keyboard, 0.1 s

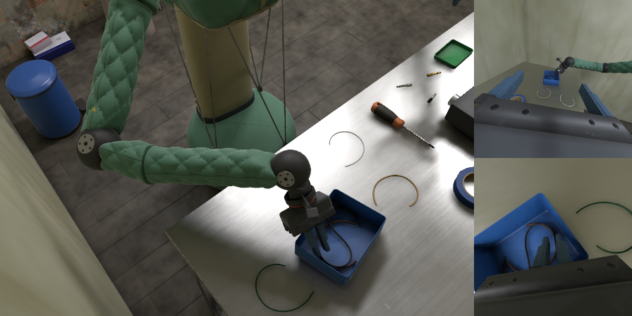R 114 979 404, 31 78 -55, -87 0 -50, 14. L 506 690 854, -62 7 -79, -78 11 62, 110. Camera 1869, -7 83 56, 100 8 0

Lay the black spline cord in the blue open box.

-
